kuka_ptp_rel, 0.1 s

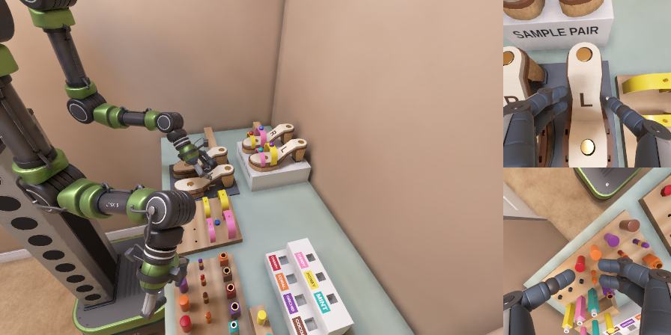R joints 37 -7 115 -41 -103 -103, 302 -473 948, 0 1 -100, 58 81 0, 28, tips 0 -24 129, 12 22 130, -12 22 131. L joints -32 -10 106 25 -57 96, 464 -15 910, 54 1 -84, -11 -99 -9, 56, tips 0 38 145, 12 -36 146, -12 -36 146. Torso joints 735. Base. Camera 389 -747 1539, 25 72 -64, 96 -29 5

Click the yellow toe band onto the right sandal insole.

R: PTP_REL {A1 0.01, A2 -0.03, A3 0.05, A4 0.00, A5 0.00, A6 -0.01}
L: PTP_REL {A1 -0.53, A2 1.46, A3 -0.41, A4 -0.17, A5 -6.73, A6 -5.23}
L: GRIP(37.4)
L: SET_thumb({thumb_x 0.0, thumb_y -8.0, thumb_z 0.0})
L: SET_index({index_x 0.0, index_y 8.0, index_z 0.0})
L: SET_middle({middle_x 0.0, middle_y 8.0, middle_z 0.0})
